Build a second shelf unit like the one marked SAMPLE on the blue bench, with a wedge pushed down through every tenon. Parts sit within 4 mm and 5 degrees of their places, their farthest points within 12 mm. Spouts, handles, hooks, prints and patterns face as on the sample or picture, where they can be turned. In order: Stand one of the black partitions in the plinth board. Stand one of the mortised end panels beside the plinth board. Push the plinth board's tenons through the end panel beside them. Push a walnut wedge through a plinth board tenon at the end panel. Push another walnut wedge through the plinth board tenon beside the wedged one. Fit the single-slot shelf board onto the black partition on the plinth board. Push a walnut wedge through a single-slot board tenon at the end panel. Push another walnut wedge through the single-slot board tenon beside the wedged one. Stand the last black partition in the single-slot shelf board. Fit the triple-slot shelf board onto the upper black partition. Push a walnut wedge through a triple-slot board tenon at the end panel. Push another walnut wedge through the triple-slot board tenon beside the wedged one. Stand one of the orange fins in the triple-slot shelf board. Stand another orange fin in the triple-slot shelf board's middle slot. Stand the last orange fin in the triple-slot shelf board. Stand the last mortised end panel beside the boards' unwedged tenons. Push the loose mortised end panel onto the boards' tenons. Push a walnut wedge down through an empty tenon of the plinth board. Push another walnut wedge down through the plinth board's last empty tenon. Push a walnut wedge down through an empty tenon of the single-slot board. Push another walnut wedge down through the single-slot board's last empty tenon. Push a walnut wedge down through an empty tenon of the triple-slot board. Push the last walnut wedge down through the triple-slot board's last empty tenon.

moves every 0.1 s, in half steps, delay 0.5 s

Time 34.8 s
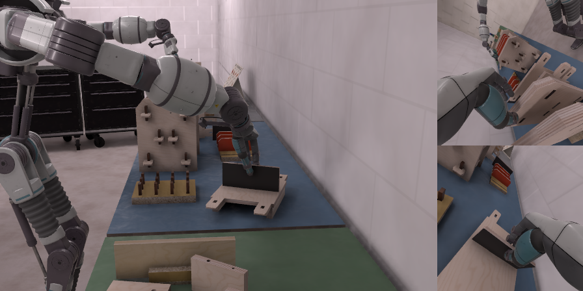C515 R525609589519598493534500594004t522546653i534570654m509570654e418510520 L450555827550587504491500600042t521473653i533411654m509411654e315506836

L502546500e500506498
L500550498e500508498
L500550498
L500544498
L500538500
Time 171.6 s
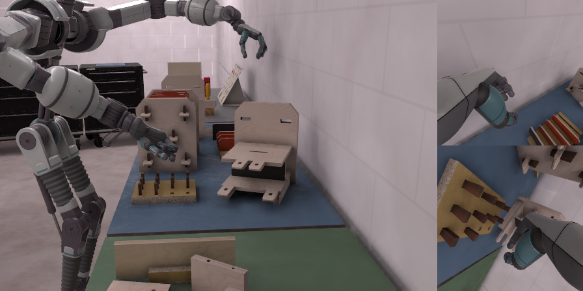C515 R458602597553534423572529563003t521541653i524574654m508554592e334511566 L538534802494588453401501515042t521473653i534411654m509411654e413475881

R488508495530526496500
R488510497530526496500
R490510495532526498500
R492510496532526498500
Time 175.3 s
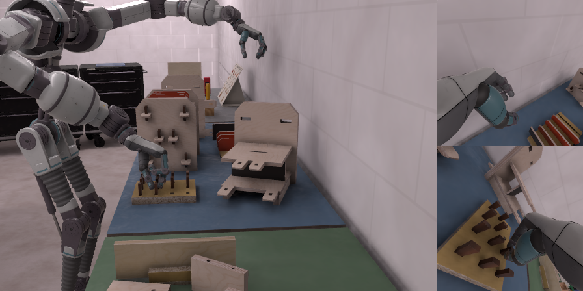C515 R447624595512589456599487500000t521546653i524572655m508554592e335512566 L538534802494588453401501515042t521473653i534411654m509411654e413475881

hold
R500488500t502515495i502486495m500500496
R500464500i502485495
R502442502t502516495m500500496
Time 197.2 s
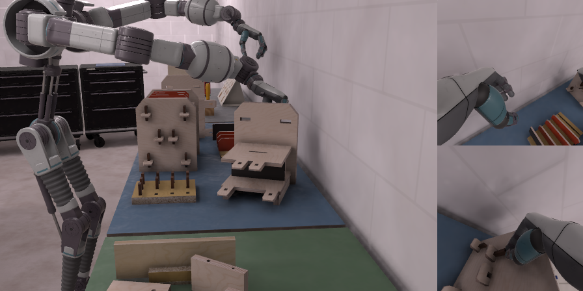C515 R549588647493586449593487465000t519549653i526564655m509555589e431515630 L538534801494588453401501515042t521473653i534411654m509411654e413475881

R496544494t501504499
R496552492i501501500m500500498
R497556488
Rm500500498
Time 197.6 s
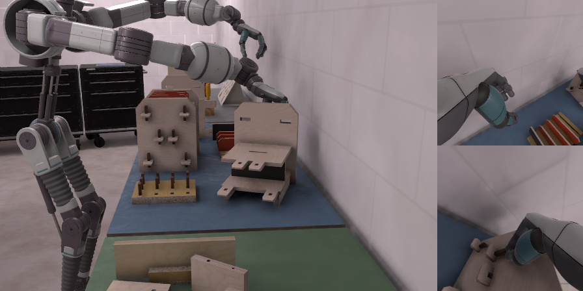C515 R549589647493586449593486465000t519547653i526563655m509555588e431515630 L537534802494588453401501515042t521473653i534411654m509411654e413475881

Rt501503499
hold
R495550480t501503499
hold
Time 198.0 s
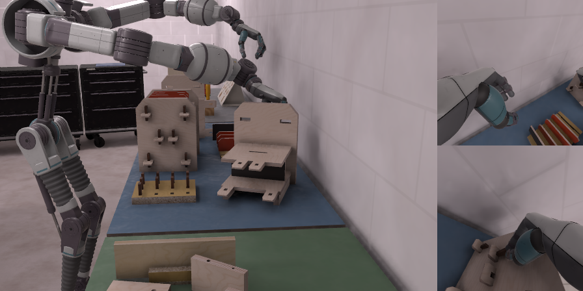C515 R549590649495586449593485465000t519548652i526564655m509555588e431517630 L537534802494588453401501514042t521473653i534411654m509411654e413475881

hold
hold
Rt501503499i501503500
hold
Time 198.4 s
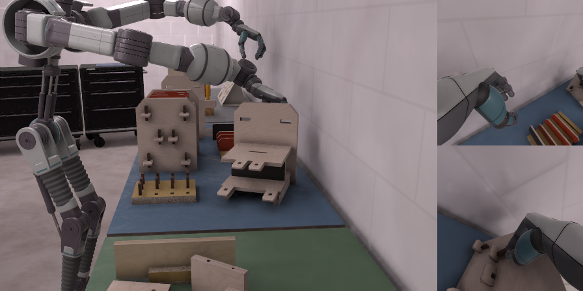C515 R549590649495586449592484465000t519548652i526563655m509555586e431517631 L537535802494588453401500515042t521473653i534411654m509411654e413475881

hold
Rm500500499
R495550478
R495544478
R493540474
R495526476t501503499
R497514482t500504498i500502500
R497514484t500510496i501496498
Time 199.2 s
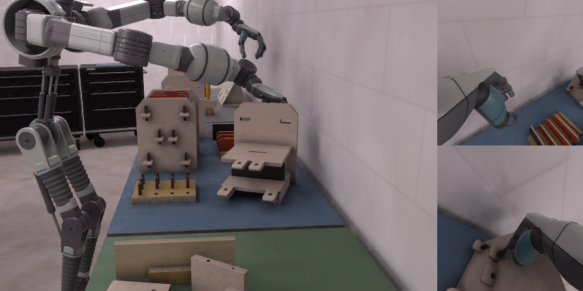C515 R549590649495586449592484465000t519548652i527563655m509555586e431517630 L537534802494588453401501515042t521473653i534411654m509411654e413475881

R497516486t501516493i503491495m500500497
R497520486t500511496i502497498m500500496
R495524488t498502499i499504500
R497530488m500501497
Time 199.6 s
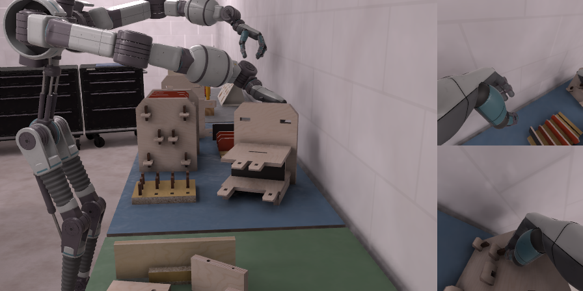C515 R549592646494586449593486465000t521547653i527562654m509555586e430518629 L538534801494588453401501515042t521473653i534411654m509411654e413475881

R497530488t498503498i499499499
Rt499500500i500502501m500500499
R497528488t499506498i501496499m500499502
Rt499502499i500499500m500500498
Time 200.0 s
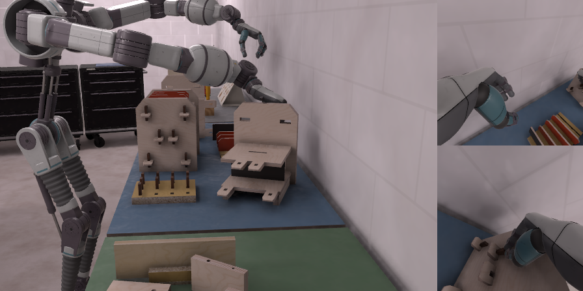C515 R548591645494586449592486465000t522550651i530564654m509555582e430517628 L537533802494588453401501515042t521473653i534411654m509411654e412475881

Rt499504498i501497499m500501499
Rt500510496i502492497
Rt500511495i502491496
Rm500500499
hold
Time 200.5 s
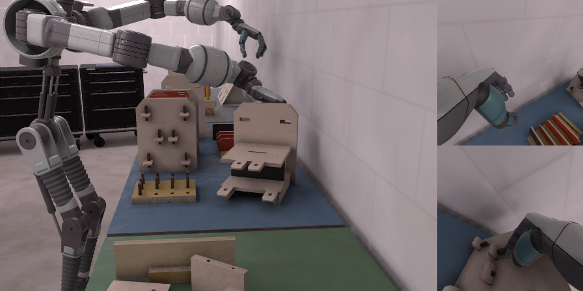C515 R548592645494586449593485465000t521550651i528564654m509555581e429518628 L537534802494588453401501515042t521473653i534411654m509411654e413475881

hold
Rt498508497i499493498m500500499
Rt498501500i498500501m500501497
Rt497497501i497505502m500501499
Rm500499503
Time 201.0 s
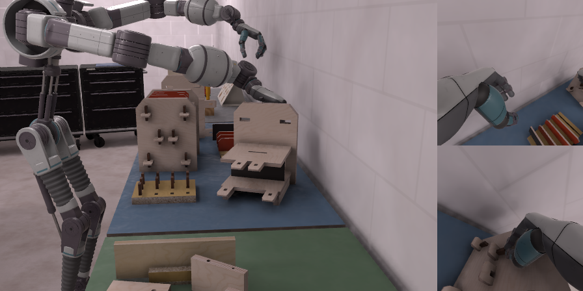C515 R548591645494586449592485465000t522551649i531564653m509556580e429518628 L537534802494588453401501515042t521473653i534411654m509411654e413475881

Rm500498506
R497528488t499504499i501498500m500499506
R497532488t500510496i502491497m500500502e500504502
R497536490t501512496i503490496m500501499
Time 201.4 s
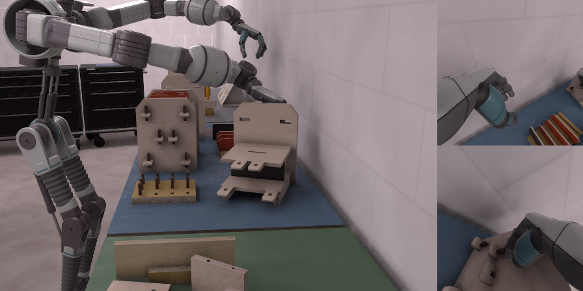C515 R548592645494586449592485465000t521551650i529564654m509556577e429518628 L537534802494588453401501515042t521473653i534411654m509411654e413475881

R496540492t500511496m500501497
R496542492m500500497
Ri499492497
Rm500500498
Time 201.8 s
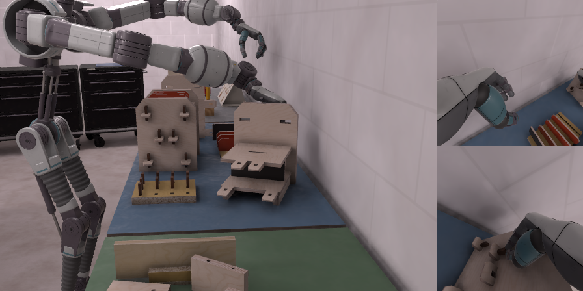C515 R548592645494586449593485465000t520549650i528565654m509555583e430518628 L537534802494588453401501515042t521473653i534411654m509411654e413475881

hold
R497542490
Rt498507497i499494498m500501499
Rt499509496i500492497
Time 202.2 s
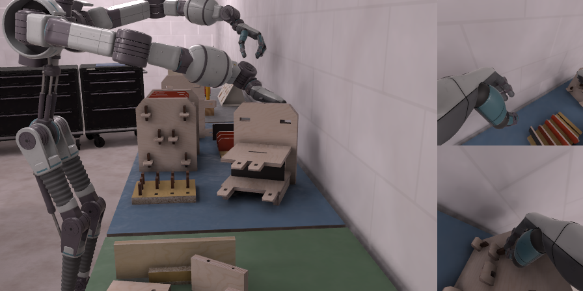C515 R548592645494586449592485464000t522552649i532564654m509556580e430517629 L537534802494588453401501515042t521473653i534411654m509411654e413475881

Rt499506497i500494498m500501498
Rt499508497i500491497m500500499
Rm500499500
Rm500499501
hold
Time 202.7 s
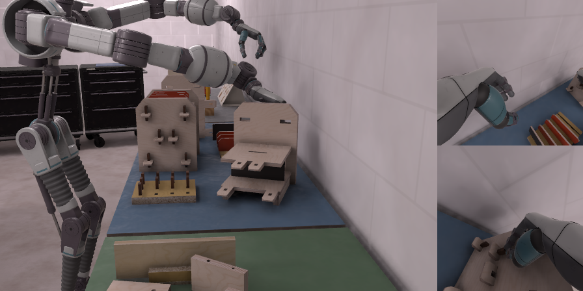C515 R548592645494586449592485464000t521552649i531564654m509556578e430517629 L537534802494588453401501515042t521473653i534411654m509411654e413475881

Rm500500501
Rt498507497
R498526496t498504498i499494498m500500502
R500508504t497493501i498504501m500499507
R503490520t497482502i496517503m500496511
R504470534t498480502i496520502m500498510
R490442544500498500500t500487502i496517501m500501508e504466502
R462422542500496500500t500496501i498505499m500502504e491454476
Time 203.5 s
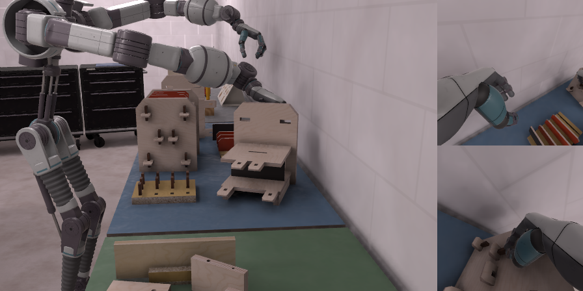C515 R548592645494586449592485464000t522552649i531564654m509556578e430518629 L537534802494588453401501515042t521473653i534411654m509411654e413475881

R438418535500494502500t501501501i499499499e480452455
R428420528502494502500t501503501i499496500e474456451
R425424520502496502500t501503501i499497500e471458448
R421426516502496502500i499497500e467458446
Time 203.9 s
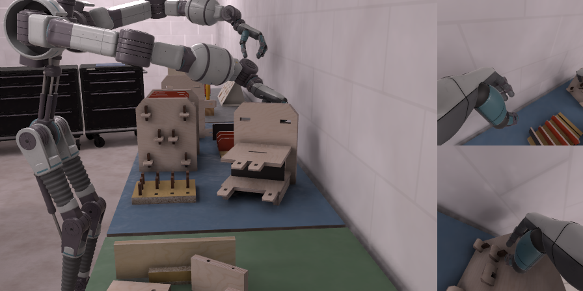C515 R549588650493586449593486465011t519535651i527581657m509553590e431516630 L538534801494588453401501515042t521473653i534411654m509411654e413475881

R411438509502494504500t501502500e461466442
R404444501502494504500e451470435
R397456485502494504500i500499499e442476429
R391474470502494502500t501501500e434484425
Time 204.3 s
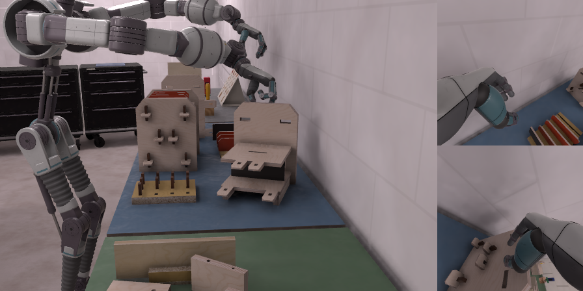C515 R537570657496586449594485469013t520535652i525581656m509555593e428507623 L538533802494588453401501515042t521473653i534411654m509411654e412475881

R390498458502494504500e424496420
R394512449502494504500t500502501i499499500e418504422
R401526441502494504500t500501501e412510423
R407540437502494502500e408516427
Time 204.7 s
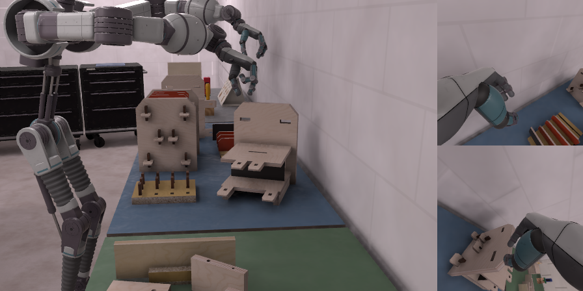C515 R520556659499586449595486473009t521537652i524579656m509555593e419499610 L538534802494588453401501515042t521473653i534411654m509411654e412475881

R411548435502494502500e405520433
R417552432502496502500e403520439
R421558430502496502500e403520445
R425562430502496502500e400520451
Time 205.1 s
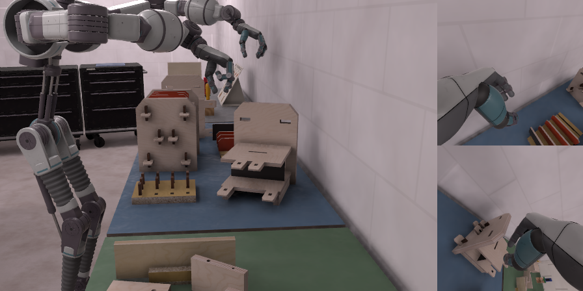C515 R498555651501587450597486478008t521538653i524578655m509555593e404497595 L538534801494588453401501515042t521473653i534411654m509411654e412475881

R427564430500496502500e400520457
R429562430500496500500e398516461
R429566430502496500500
R429568432502494500500
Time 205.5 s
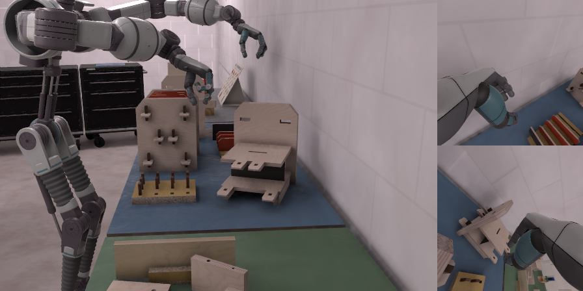C515 R481564638503587451598487482007t521538653i523577655m509555593e385500581 L538534802494588453401501515042t521473653i534411654m509411654e413475881

R431564432502494500500
R431566432502494500500
R431570432502494502500
R431570434502492500500
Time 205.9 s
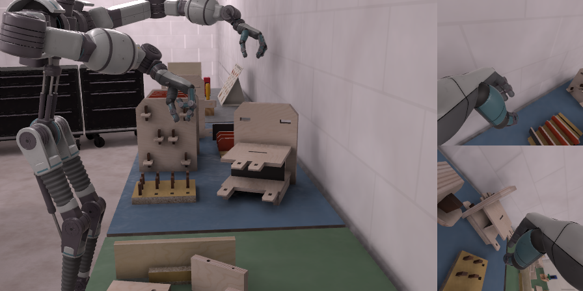C515 R466576624504587452598487485007t521538653i523577655m509555593e364504572 L538534801494588453401501515042t521473653i534411654m509411654e412474881

R435572437502490500500
R437576439502490500500
R447576447502488500500
R460570460502488500500
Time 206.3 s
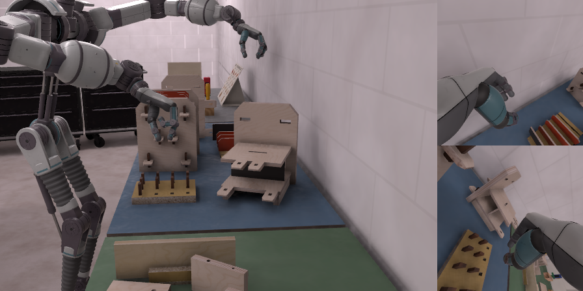C515 R450591609506588453599487490007t521538653i523577655m509555593e338507566 L538534801494588453401501515042t521473653i534411654m509411654e413475881

R477556477502490500500
R490542492
R498524498
hold
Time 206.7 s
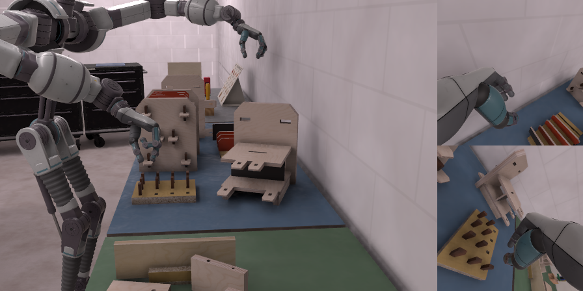C515 R439604598509588454599488495007t521538653i523577655m509555593e325506565 L538534802494588453401501515042t521473653i534411654m509411654e413475881

hold
R500500502
hold
hold
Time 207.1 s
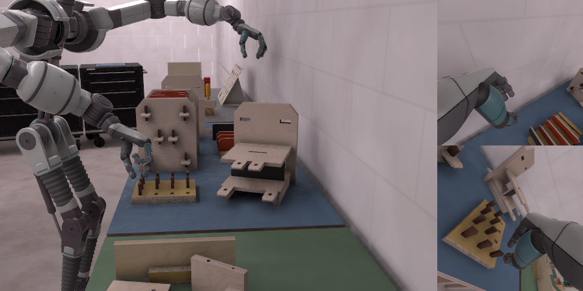C515 R435614594512589456599487501007t521538653i523577655m509555593e320506565 L538534801494588453401501515042t521473653i534411654m509411654e413475881

R499504518
R498506538
R495510556
R495512558
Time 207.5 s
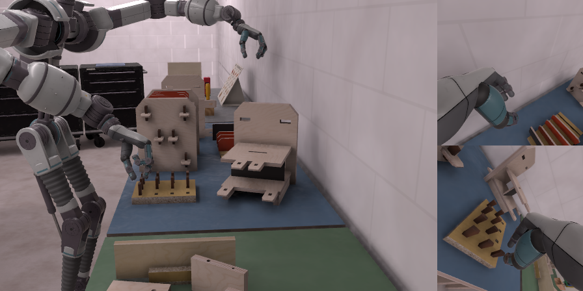C515 R435615594512589456599487501007t521538653i523577655m509555593e320506565 L538534801494588453401501515042t521473653i534411654m509411654e413475881

R496526546e542514502
R499536528e538514502
R499536510e528510501
R498530502e516508501
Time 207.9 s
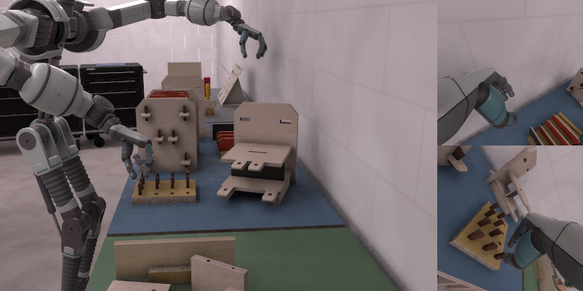C515 R435616598512589456599487501007t521538653i523577655m509555593e322507565 L538534801494588453401501515042t521473653i534411654m509411654e413475881

R500516500
hold
hold
Rt500502500i500498500
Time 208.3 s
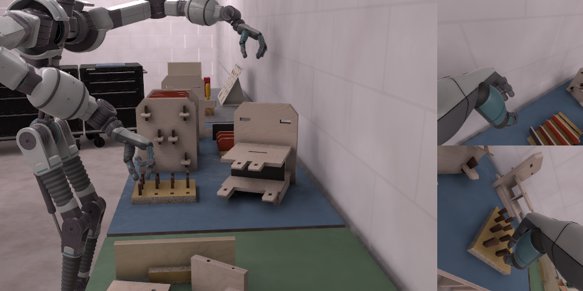C515 R434621607512589456599487501007t521538653i523577655m509555593e330510566 L538534802494588453401501515042t521473653i534411654m509411654e413475881

Rt500506500i500495500
Ri501495500
Rt500506500i501494500
Rt500505500i501495500
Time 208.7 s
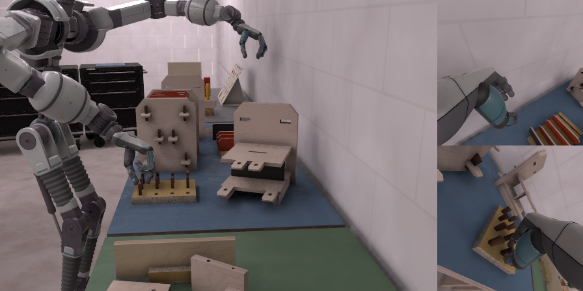C515 R434624607512589456599487501007t521538653i523577655m509555593e332511566 L538534801494588453401501515042t521473653i534411654m509411654e413475881

Rt500501500i500498500
Rt501505498i501495498m500500499
Rt501509497i501491497m500500496
Rt502513496i502489496
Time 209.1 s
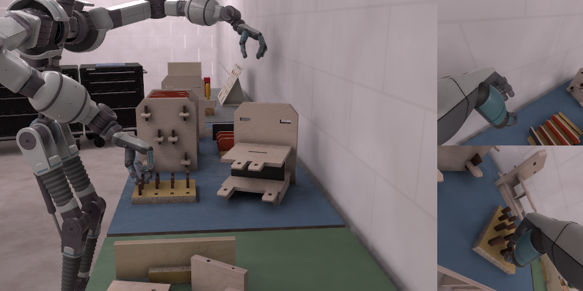C515 R434624607512589456599487501000t521544654i524573655m509555593e332511566 L538534801494588453401501515042t521473653i534411654m509411654e413475881

Rt501512496m500500496
Rt501512496i502488496m500500496
Rm500500496
Rm500500496
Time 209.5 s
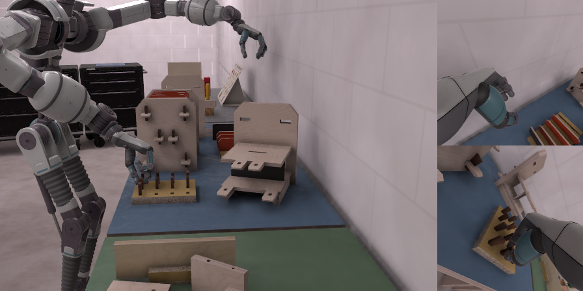C515 R434624607512589456599487501000t521545654i524571655m509555592e332511566 L538534802494588453401501515042t521473653i534411654m509411654e413475881

hold
R500488500t502515495i503485495m500500496
R500468500t502516495i503484494
R500446500m500500496
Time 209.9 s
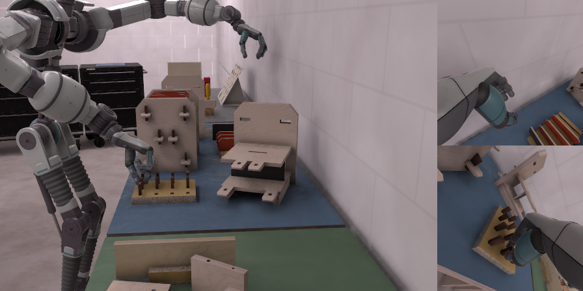C515 R434624607512589456599487501000t521546653i525570655m509555586e332511566 L538534801494588453401501515042t521473653i534411654m509411654e413475881

R502434500m500501497
R512426505502502500500
R525418511502502502500
R541408520500504504500
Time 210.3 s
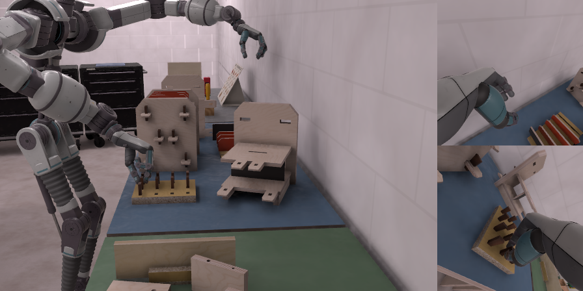C515 R434622607512589456599488501000t521546653i525570655m509555582e332511566 L538534801494588453401500515042t521473653i534411654m509411654e413475881

R549404525498504504500
R554404531498506504500
R558406533500506504500e562484503
R562410539500506506500e580484506
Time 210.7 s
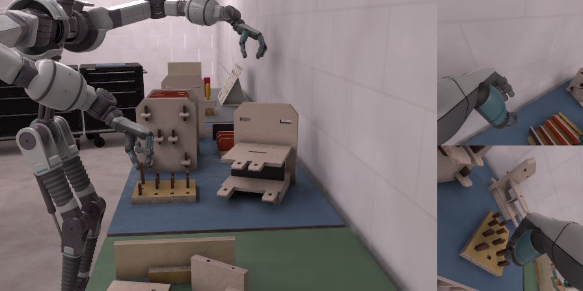C515 R435609607511589456599487500000t521546653i525570655m509556578e326508565 L538534802494588453401501515042t521473653i534411654m509411654e413475881

R566412543498506506500
R569424554498508508500
R575434558498508506500t503517494
R579448566498508506500
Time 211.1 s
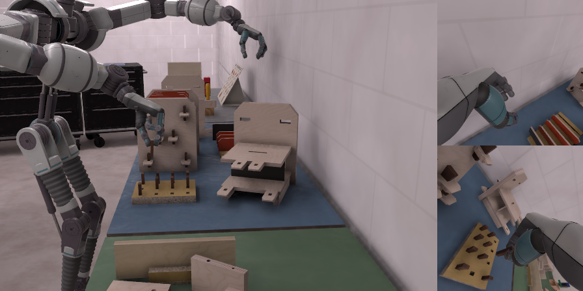C515 R445590612508589455599490497000t521546653i525570655m509556578e330506565 L538534801493588453401500515042t521473653i534411654m509411654e413475881

R580464572498508506500e634484545
R582484578500508508500e635486553
R580502580500508506500e631494563
R576522582498508506500e625506566
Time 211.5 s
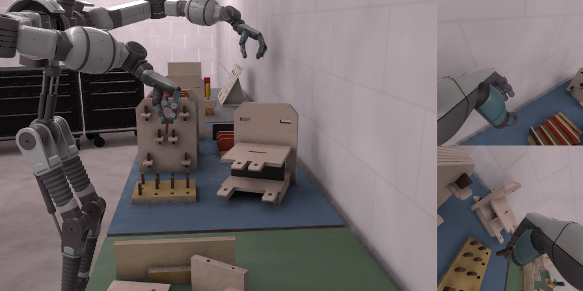C515 R458573622502589455600494493000t521546653i525570655m509556578e348503567 L538534801494588453401501515042t521473653i534411654m509411654e413475881

R572534582498506506500e616514572
R570544580498506506500e606520576
R570550576500506504500e596524577
R575552568500508504500e590524581
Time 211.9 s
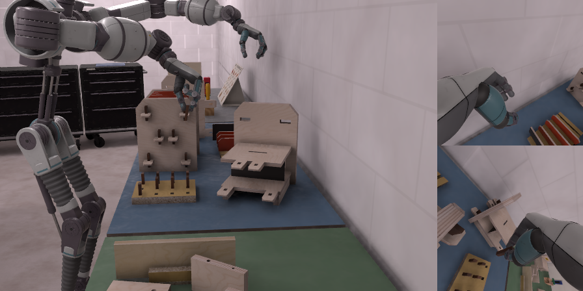C515 R474567636495589454599499487000t521546653i525570655m509556578e374500575 L538534801494588453401501515042t521473653i534411654m509411654e413475881

R581554560498508506500
R592548549498508506500
R600540537500508506500
R605534517500508506500e562518583
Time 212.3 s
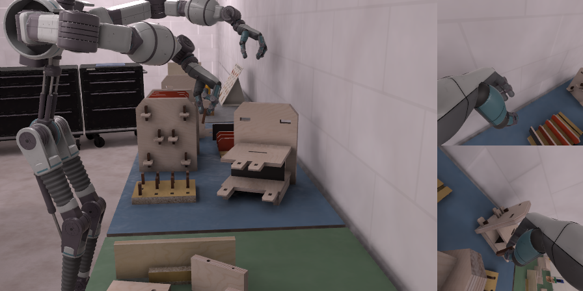C515 R489574652488588454598504482000t521546653i525570655m509556578e398502590 L538534801494588453401500515042t521473653i534411654m509411654e413475881

R610524496500510506500e556510581
R611512474498510506500e546506574
R604504457498508506500t504516495e539508566
R591498449498506504500e527504553
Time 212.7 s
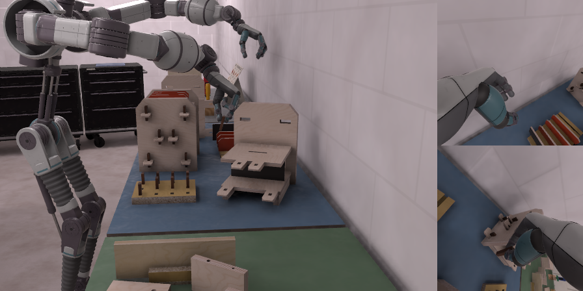C515 R506584664481587454597509476000t521546653i525570655m509556578e416508607 L538534802494588453401501515042t521473653i534411654m509411654e413475881

R571494444500504502500e518502537
R545496448e507500516
R518500457500500498500
R502502470
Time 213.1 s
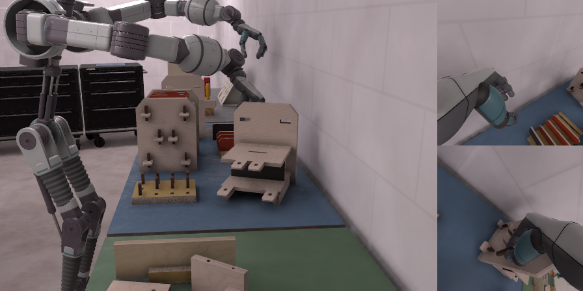C515 R527589663472585455594515468000t522546653i525570655m509556578e428511624 L538534802494588453401501515042t521473653i534411654m509411654e413475881

R497502484
hold
hold
hold
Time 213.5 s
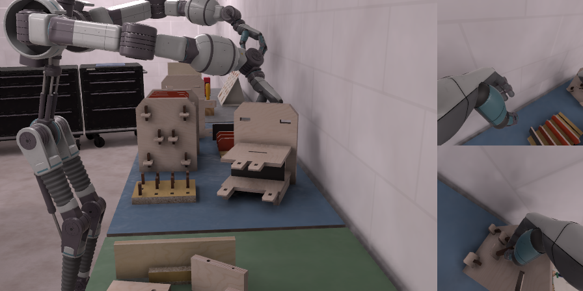C515 R540588653468584456592517465000t522546653i525570655m509556578e433511634 L538534802494588453401501515042t521473653i534411654m509411654e413475881

hold
hold
hold
hold
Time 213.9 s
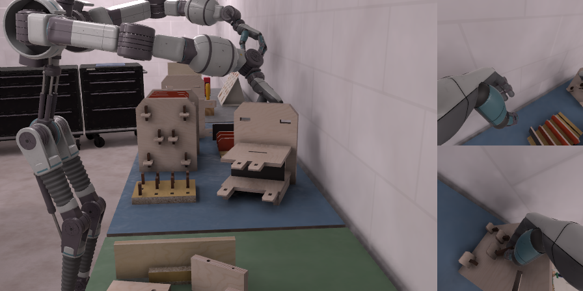C515 R539589650469584456592516466000t522546653i525570655m509556578e432512632 L538534801494588453401501515042t521473653i534411654m509411654e413475881

R500504496494504496500t504518494i502483494
R500510494492508494500t504519493i502482493
R500512496494506496500
R502508498
R504504498498500500500
R506504498
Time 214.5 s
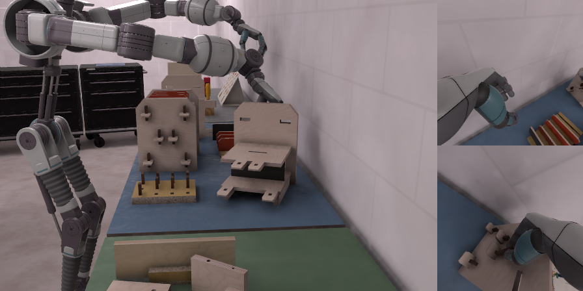C515 R539589650469584455592516465000t522546653i525570655m509556578e432512632 L538534801494588453401501515042t521473653i534411654m509411654e413475881

R504502498498500496500
R502500500496500492500
R494500502495500482500
R486500503493500476500
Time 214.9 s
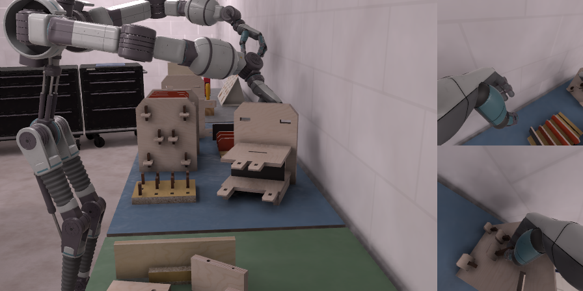C515 R540591649469583454592512462000t522546653i524570655m509556578e433513633 L538534802494588453401501515042t521473653i534411654m509411654e413475881

R482502503493500472500
R482502505491500474500e484498467
R482506505491500476500e487500475
R486508505493500480500
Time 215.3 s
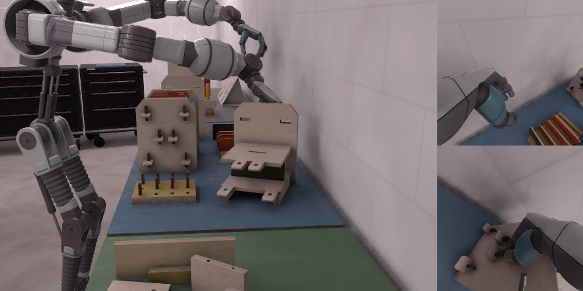C515 R540591649472583452592508461000t522546653i524570655m509556578e433513633 L538534802494588453401501515042t521473653i534411654m509411654e413475881

R490512503497500488500
R494514500498500494500
R496516498
hold
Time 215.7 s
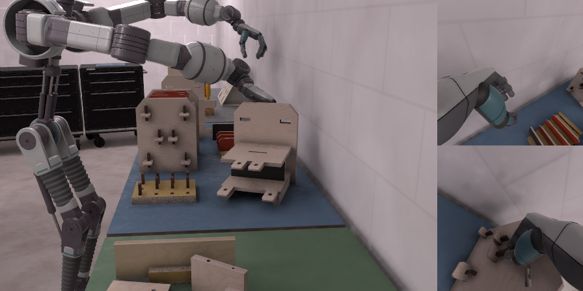C515 R537591650488584447592489462000t522547653i524570655m509556578e429513626 L538534801494588453401501515042t521473653i534411654m509411654e413475881

R500510498
R500502496
Rt505517495
R500502496
